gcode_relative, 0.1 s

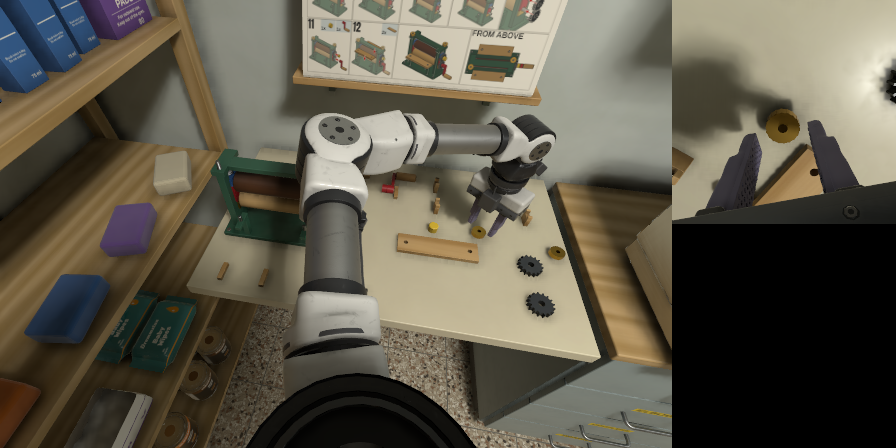R 774 -222 42, -1 0 -100, -64 -77 0, 41. Base. Head 10 50. Camera 246 14 605, 64 12 -76, 18 -98 0

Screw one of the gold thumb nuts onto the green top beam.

G91 G1 X-0.8 Y-0.3 Z-8.2
